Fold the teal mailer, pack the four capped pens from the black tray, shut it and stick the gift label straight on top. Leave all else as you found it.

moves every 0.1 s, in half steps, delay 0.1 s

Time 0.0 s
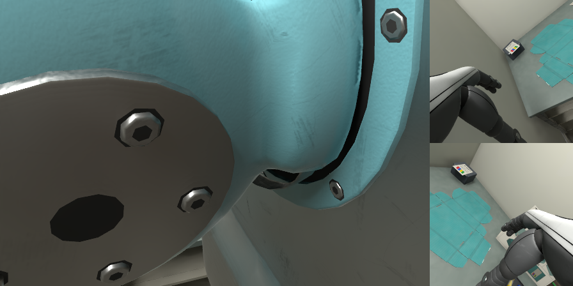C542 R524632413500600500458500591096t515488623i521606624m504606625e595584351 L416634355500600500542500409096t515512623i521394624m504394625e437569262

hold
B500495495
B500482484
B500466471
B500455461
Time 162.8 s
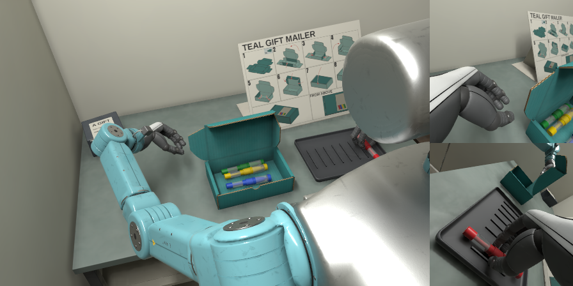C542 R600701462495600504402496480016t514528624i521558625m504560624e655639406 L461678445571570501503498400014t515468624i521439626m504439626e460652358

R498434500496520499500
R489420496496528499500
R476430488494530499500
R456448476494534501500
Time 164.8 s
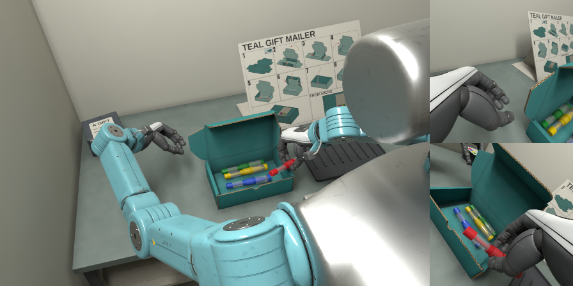C542 R530681427488599499451495587016t514528624i521558625m504560624e617650410 L461678445571570501503498400014t515468624i521439626m504439626e460652358

R407504486484532500500
R430516493481524497500t503516496i499488495
R457528498477514495500
R481542505471506492500
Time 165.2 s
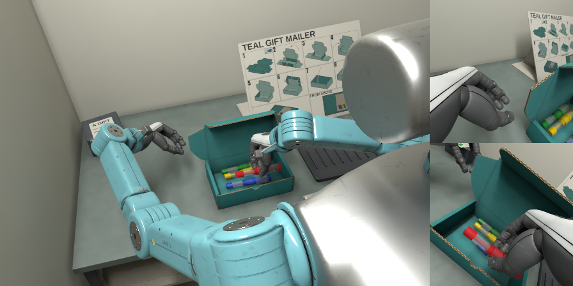C542 R513684424488599488470508595016t515528624i521558625m504560624e597651405 L461678445571570501503498400014t515468624i521439626m504439626e460652358

R491552505466502491500
R497554505469500493500e481496495
R499550504477498493500e488492500
R499540504e494492503
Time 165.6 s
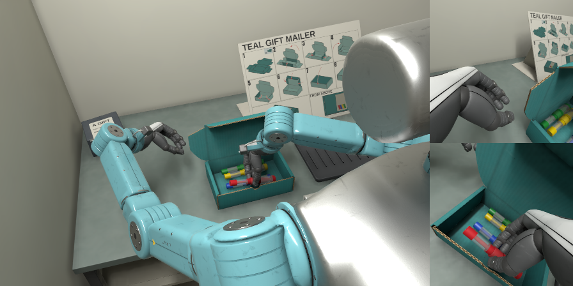C542 R511694424494594466473531591016t515528624i521558625m504559624e593650404 L461678445571570501503498400014t515468624i521439626m504439626e460652358

R499532504e500498502
R501522508507502503500e508504501
R501522508510502502500t501513497i499491497e510510498
R501520506509500503500t499505499i500498500m500502501
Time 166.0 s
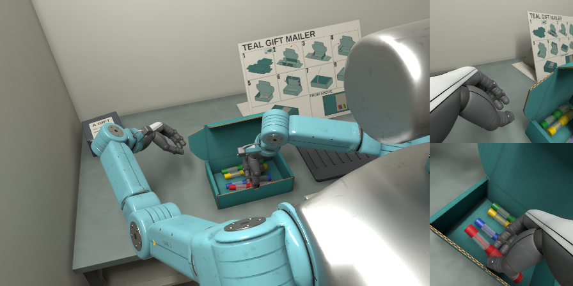C542 R511698426493594467473530592015t518526625i521556625m504554622e593649405 L462678444571570501503498400014t515468624i521439626m504439626e460652358

Rt498501499i500502500m500504501
Rt498501499i500503500m500506502
Rt498501499i500504500m500507502
Rt498501499i500504500m500509503
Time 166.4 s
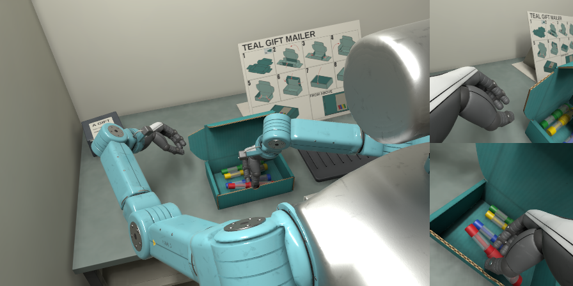C542 R510698427492595471472526593018t517522625i521558624m504553620e594650405 L462678445571570501503498400014t515468624i521439626m504439626e460652358

Rt498500500i500505501m499511504
Rt498500500i501506501m499513505
Rm499514505
Ri501505501m499514505
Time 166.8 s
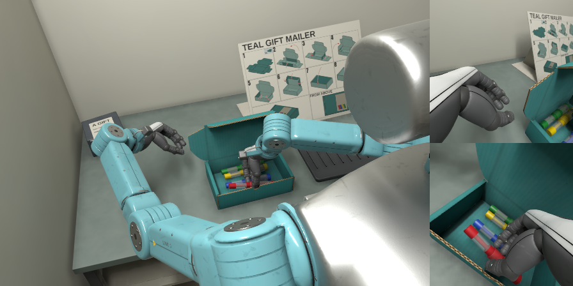C542 R510698427492595471472525593022t515522625i521561625m504557621e594650405 L462678444571570501503498400014t515468624i521439626m504439626e460652358

Rt500502500i500505501m500513505
Rt501503500m500514505
hold
Rm500514506
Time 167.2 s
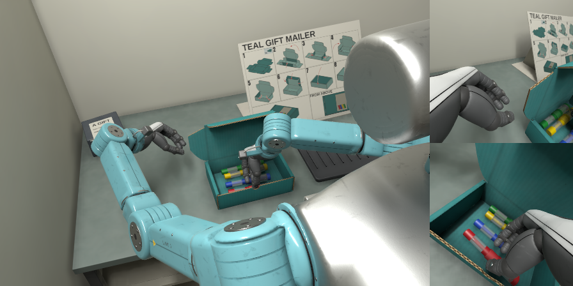C542 R510698427492595471472525593023t515524625i521563625m504559621e594650405 L462678444571570501503498400014t515468624i521439626m504439626e460652358

Ri500503501m499515506
hold
Rm499516506
Ri500502501
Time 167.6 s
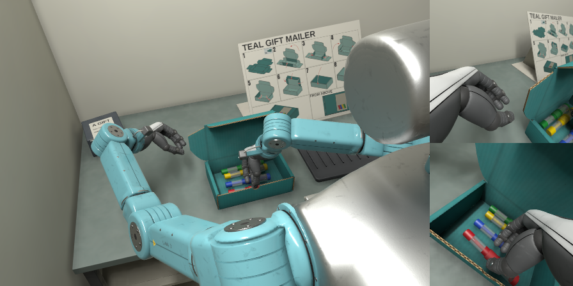C542 R510698426492595471472525593022t516525625i521563625m504560622e594650405 L462678444571570501503498400014t515468624i521439626m504439626e460652358

Rm500517507
hold
Rm500518507
Ri500501500
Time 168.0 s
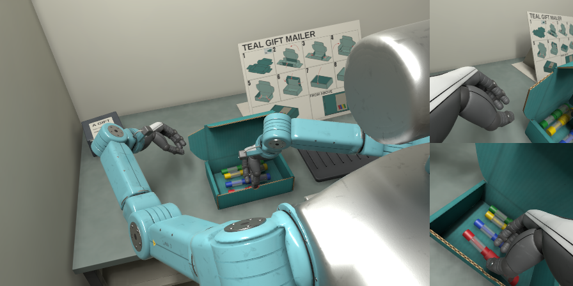C542 R511698426492596471472525593023t516525625i521564626m504560623e594650405 L462678444571570501503498400014t515468624i521439626m504439626e460652358

Rm499519506
Ri500500499
hold
Ri500499500m499520506
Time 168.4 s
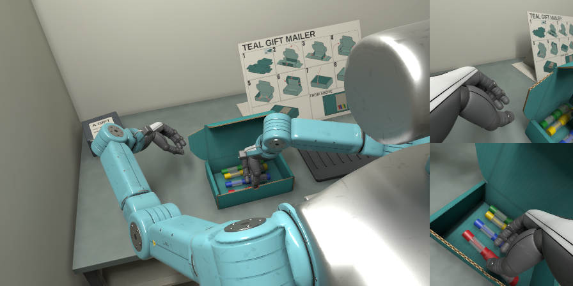C542 R510698426492596472472525593023t516525625i521564625m504561623e594650405 L462678444571570501503498400014t515468624i521439626m504439626e460652358

Ri500499500
Rm500521506
Ri500499500
hold
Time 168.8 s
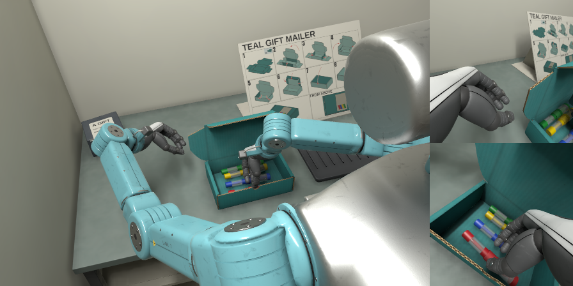C542 R510698426492596472472525593022t516525625i521563625m504561623e594650405 L462678444571570501503498400014t515468624i521439626m504439626e460652358

Rm499522506
hold
Rm499523506
hold
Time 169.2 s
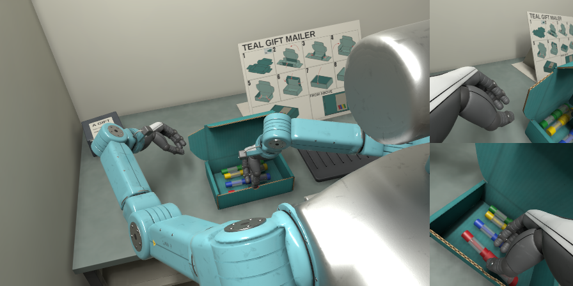C542 R510697426492596472472525593022t516525625i521563625m504561623e594650405 L462678444571570501503498400014t515468624i521439626m504439626e460652358

hold
hold
Rm499523506
hold
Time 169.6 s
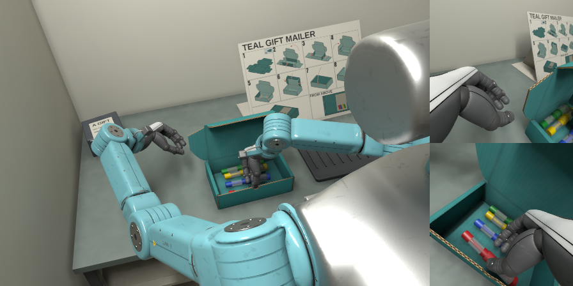C542 R510697426492596472472525593023t516525625i521563625m504561623e594650405 L462678444571570501503498400014t515468624i521439626m504439626e460652358

Rm500524506
hold
hold
hold
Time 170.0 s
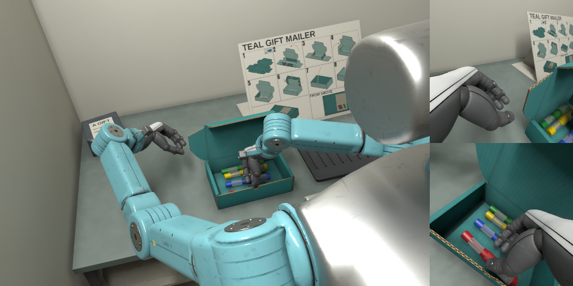C542 R511697426492596472472525593023t516525625i521563625m504562624e594650405 L462678444571570501503498400014t515468624i521439626m504439626e460652358

Rm499524506
hold
Rm499525506
hold
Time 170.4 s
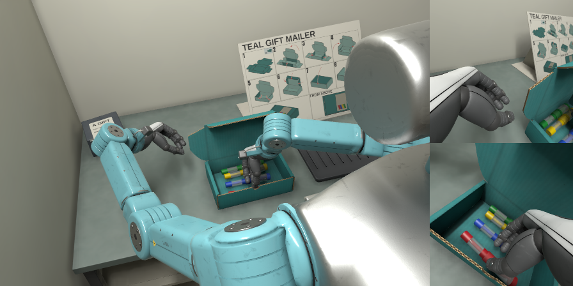C542 R511697426492596472472525593023t516525625i521563625m504562624e594650405 L462678444571570501503498400014t515468624i521439626m504439626e460652358

hold
hold
hold
hold
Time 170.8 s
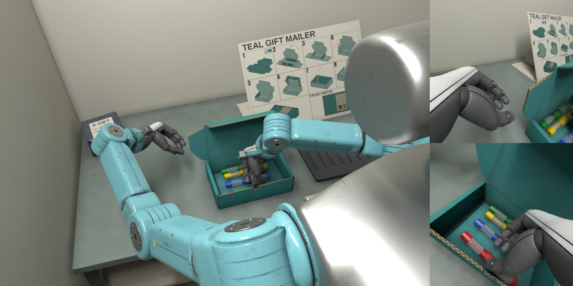C542 R510697426492596472472525593023t516525625i521563625m504562624e594650405 L462678444571570501503498400014t515468624i521439626m504439626e460652358

hold
hold
hold
Rm500525506
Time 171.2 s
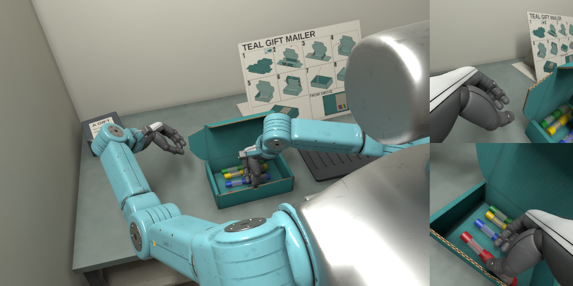C542 R510697426492596472472525593023t516525625i521563625m504562624e594650405 L462678444571570501503498400014t515468624i521439626m504439626e460652358

hold
Rm500526505
hold
hold
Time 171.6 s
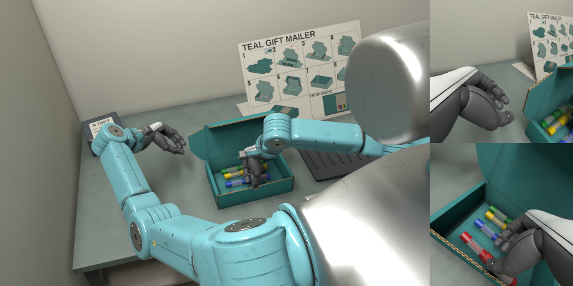C542 R511697426492596472472525593023t516525625i521563625m504563624e594649405 L462678444571570501503498400014t515468624i521439626m504439626e460652358

hold
Rm499522505
hold
Rm499521506
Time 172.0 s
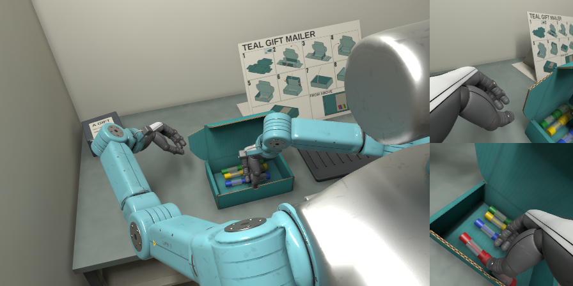C542 R510697426492596472472525593024t516525625i521563625m504565624e594649405 L462678444571570501503498400014t515468624i521439626m504439626e460652358

hold
Rm500520506
hold
Rm500520506
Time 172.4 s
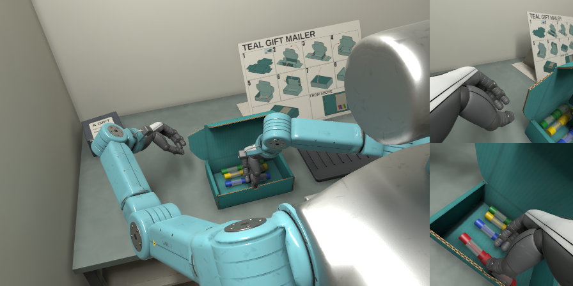C542 R510697426492596472472525593024t516525625i521563625m504565624e594649405 L462678444571570501503498400014t515468624i521439626m504439626e460652358

Rm499519506
hold
hold
Rm500519505
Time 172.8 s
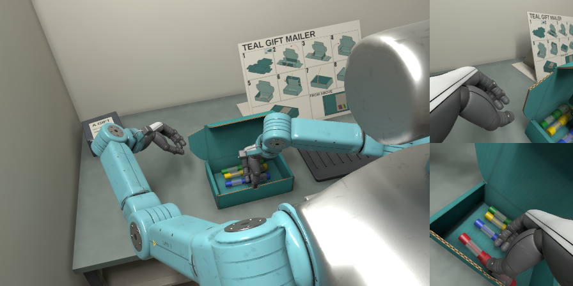C542 R510697426492596472472525593024t516525625i521563625m504564625e594649405 L462678444571570501503498400014t515468624i521439626m504439626e460652358

hold
Rm500518505
hold
hold
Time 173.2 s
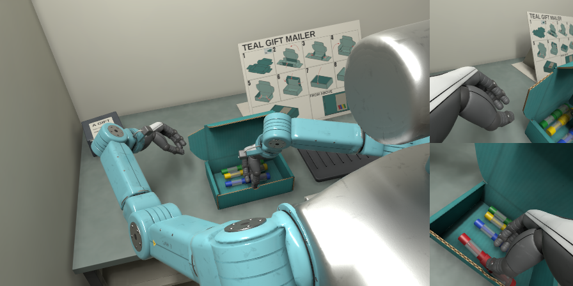C542 R510697427492596472472525593024t516525625i521563625m504564624e594649405 L462678444571570501503498400014t515468624i521439626m504439626e460652358

Rm499517505
hold
hold
hold
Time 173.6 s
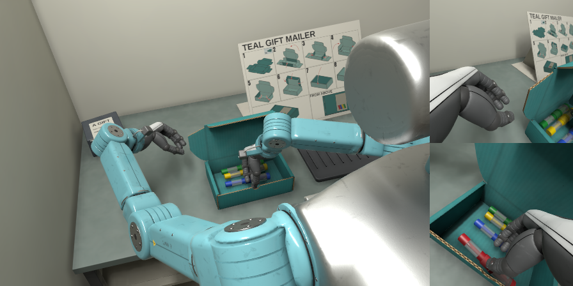C542 R510697427492596472472525593024t516525625i521563625m504563624e594649405 L462678444571570501503498400014t515468624i521439626m504439626e460652358

Rm500517505
hold
Rm500516505
hold
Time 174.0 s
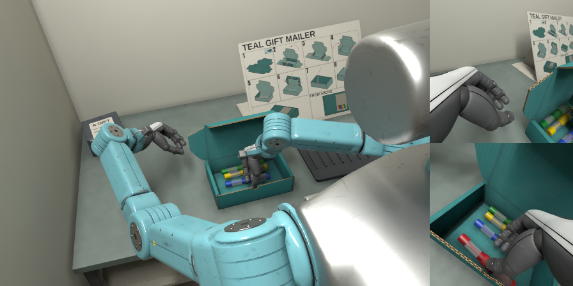C542 R510697427492596472472525593024t516525625i521563625m504563624e594649405 L462678444571570501503498400014t515468624i521439626m504439626e460652358

hold
L515502516502500500500
L532502525
L542502522
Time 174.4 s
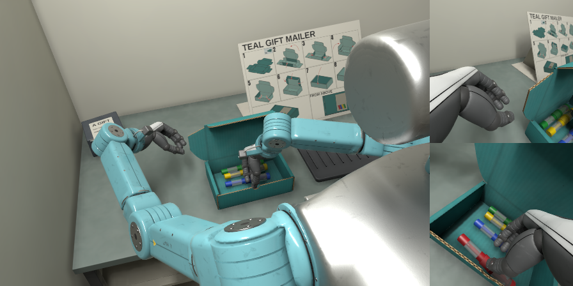C542 R510697427492596472472525593023t516525625i521563625m504563624e594649405 L464678446571570501503499400014t515468624i521439626m504439626e461653359

L540502510t500502500i500498500m500497500
Rm499516504 L530502495
L518502487t500503500i500498500
L513504480500500500500t500505501i500496500m500497500
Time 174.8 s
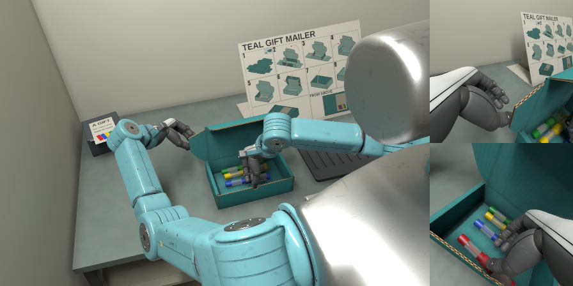C542 R510697427492596472472525593023t516525625i521563625m504563624e594649405 L471678447571571502503499400017t515469624i521437626m504436626e464657357

L512504474i500497500m500498500
Rm499516505 L518502471t500508500i500496500m500496500
L522502474500502500500t501506500i500499500m500499500
L530502481500504500500t502510501i500497500m500497500
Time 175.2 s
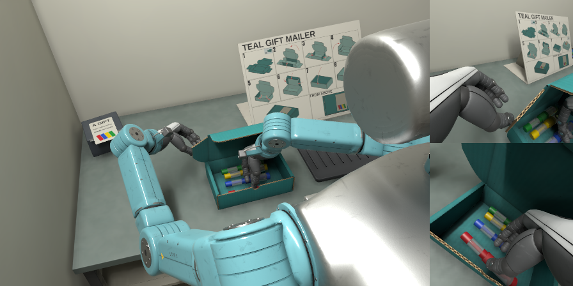C542 R510697427492596472472525593023t516525625i521563625m504563624e594649405 L475678441570571502503499400022t513470623i521433626m504433626e464662351

L535502489500506498500t503511502i500499500m500499500
Rm500516505 L536496497502506498500t505512502i500499500
L533492505504506499500t504503502i500504500m500504500
L530492510504500499500t503495501i500506500m500506500
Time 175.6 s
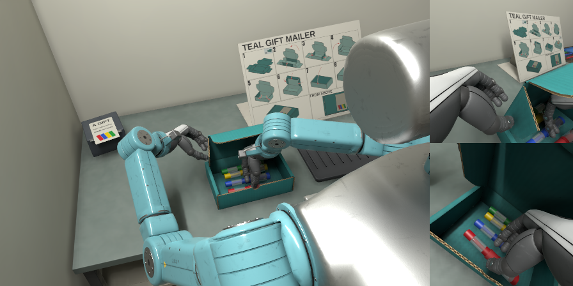C542 R510697427492596472472525593023t516525625i521563625m504563624e594649405 L481677439570571500500501400032t513478625i521432626m504432626e466664350

L528492512500496500500t502492500i500506500m500506500
L527496516498492498500t502496499i500501499m500506499
L525498520496490499500t503492498i500505498m500501499e522506511
L522500525494486499500t503490498i500506499m500501499
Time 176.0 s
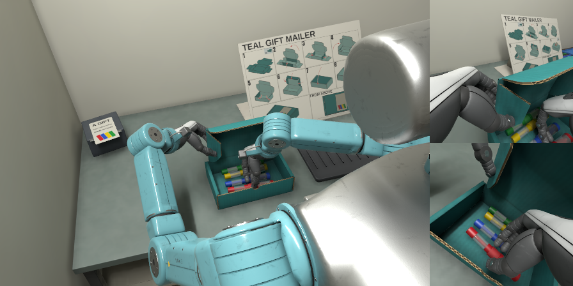C542 R510697427492596472472525593023t516525625i521563625m504563624e594649405 L486675441570571503503501400021t513474625i521436625m504439625e469665351

L516500526496486499500t503490498i500505499
L509500519498490498500t502491498i500505499m500502499
Lt502492498i500505498m500503499
Li500505498
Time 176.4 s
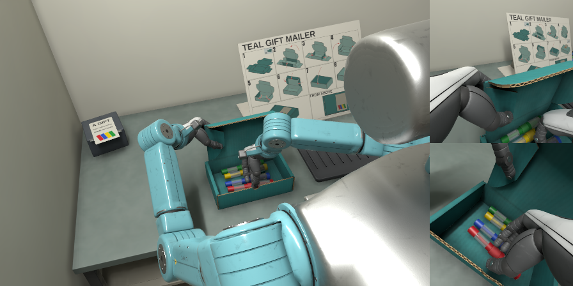C542 R510697427492596472472525593023t516525625i521563625m504563624e594649405 L489675445570571506511498401010t514465623i521442624m504440624e471666352

L499502504t501493498i500505498m500502499
Rm499515506 Lt501493498i499506499m500502500
Lt501494499i500504499
Lt500498499i500501499m500499500
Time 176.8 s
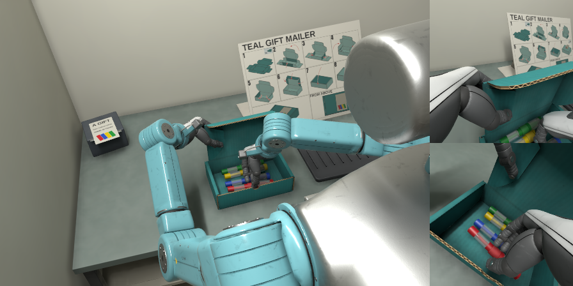C542 R510697427492596472472525593023t516525625i521563625m504562624e594649405 L489675445571571506511498401006t514463623i521443624m504442624e472666352

Lt500501500i500499500m500498500
Lt500502500i500498500m500497500
Rm500518505
hold
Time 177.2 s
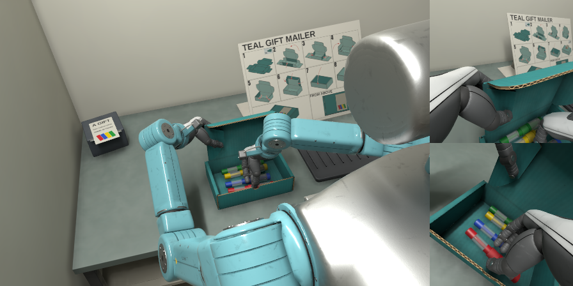C542 R510697426492596472472525593022t516525625i521563625m504561624e594650405 L489675445571571506511498401010t514466623i521441624m504440624e471666352

L496502503500502500500t501500500i500499500m500498500
Rm499519505 L489502496500508500500t501507500i500492501m500492501
L480504489500514498500t501510500i500491501m500492501
Rm499520505 L470504486t501511501i500492501m500493501
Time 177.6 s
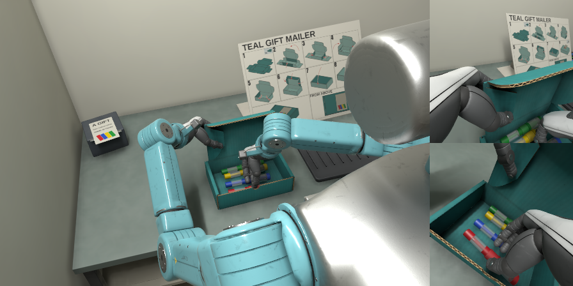C542 R510697426492596472472525593022t516525625i521563625m504561624e594650405 L488675444571571504507498400021t515471624i521436625m504435624e470665353

L462506488498504500500i500497501m500498501
L456508491t501506500i500497500m500497500
Rm499520505 L450508493t500501500i500498500m500498500
Rm499521504 L446508494t500498500
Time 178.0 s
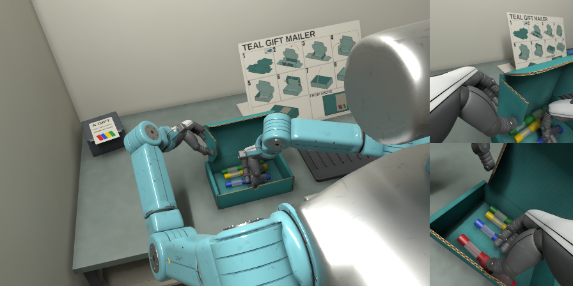C542 R510697426492596472472525593022t516525625i521563625m504561624e594650405 L480676441571570501504498400036t516481624i521430625m504430625e466663351

L451506495
L467506499
hold
Rm499521506
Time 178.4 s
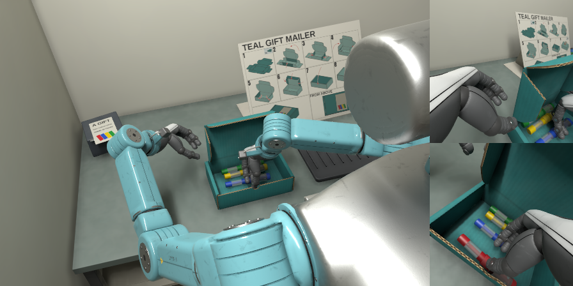C542 R510698426492596472472525593023t516525625i521563625m504562623e594650405 L472677440571570501504498400034t516478624i521429625m504429625e463661351

hold
L498502502
R504512499t499507500i500496500m500505505
R505494495496498499500t499512500m500497503
R505488493t499506500i500496500m500499502
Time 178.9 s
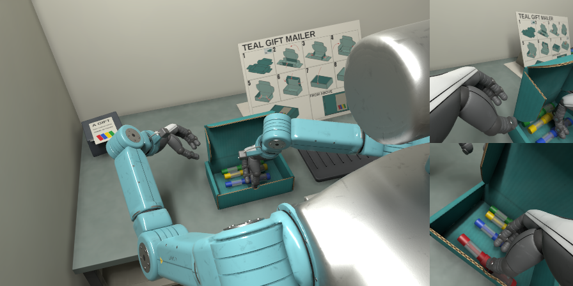C542 R511697426492595471472526593019t515528625i521561625m504563625e594650405 L472677440571570501504497400034t516478624i521429625m504429625e463661351

R503490491t500506499m500494499
R503498491t501506498i500496499m500497499
R503506493t500502500i500499500m500497500
R501512496t500503499i500498499m500499499
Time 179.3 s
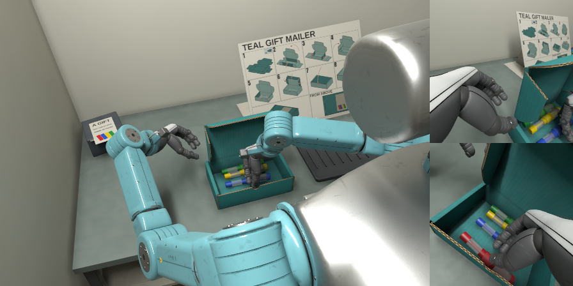C542 R511696424493595470472527592006t516537623i521556625m504558625e595650405 L472677440571570501504497400034t516478624i521429625m504429625e463661351

R501514496t501509497i500494498m500497498
R500512498t499500500i500501500m500499500
R500508502t500503499i500499500m500498500
R499504506t501507498i499496499m500497500
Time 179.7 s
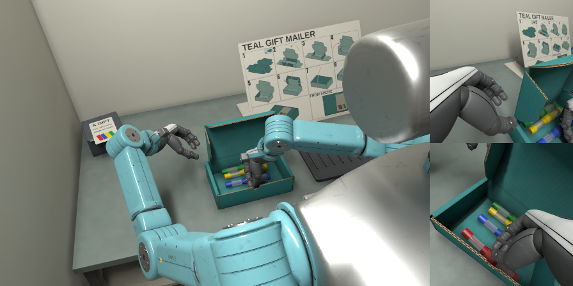C542 R511698424493595470472527592000t515540623i521555624m504557624e595651405 L472677440571570501504497400034t516478624i521429625m504429625e463661351

R498504510
R496502513t499493502i500504501m500502501
R496500515t499492503
R496498515t500494502m500504501
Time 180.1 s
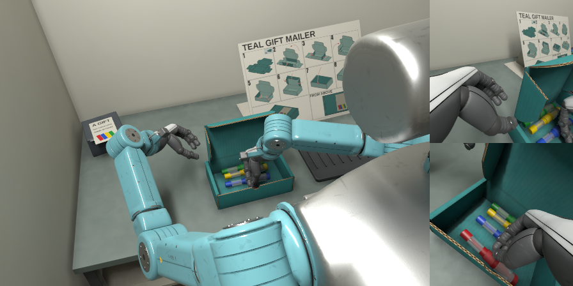C542 R511698426493595470472527592000t515540623i521555625m504555624e594650405 L472677440571570501504497400034t516478624i521429625m504429625e463661351

R496494515m500504501
R498484510
R499474504m500500501
R500474500m500499500
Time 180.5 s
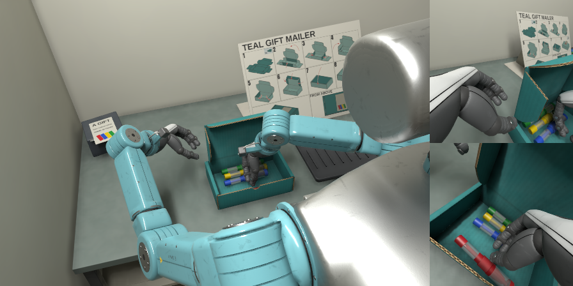C542 R510696428493595470472527592007t515537624i521558625m504559625e593648406 L472677440571570501504497400034t516478624i521429625m504429625e463661351

hold
hold
hold
R504508485t500497500i500503500m500503500
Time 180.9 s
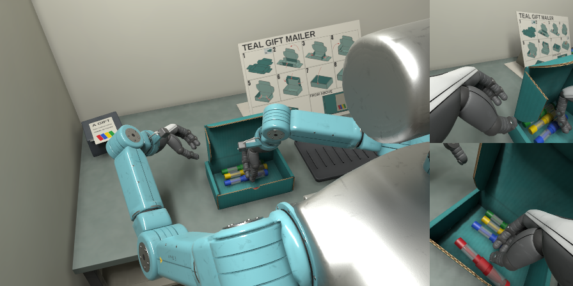C542 R510693428493595470472527592006t515537624i521558625m504558625e593648406 L472677440571570501504497400034t516478624i521429625m504429625e463661351

R506516475500502500500
R505522477498502498500
R502522488496500499500
R499518494
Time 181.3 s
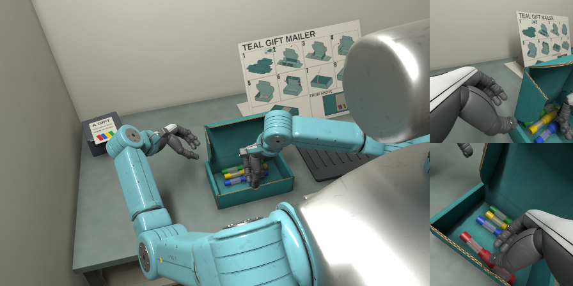C542 R511697424493595469473528592012t515534624i521560625m504560625e594651405 L472677440571570501504497400034t516478624i521429625m504429625e463661351

R500514498
R500508500
R500504502
R499502504502500500500
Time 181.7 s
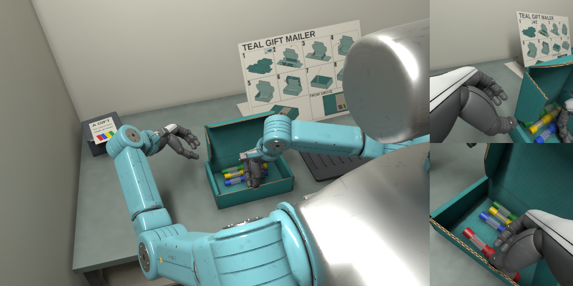C542 R511699424493595468472529592012t515534624i521560625m504561625e594651404 L472677440571570501504497400034t516478624i521429625m504429625e463661351

R499500508504500501500i500498500m500498500
R499500508506500501500t500504500i500499500e503494506
R500498510509500503500t500507498i500497499m500498499
R498498510510500502500
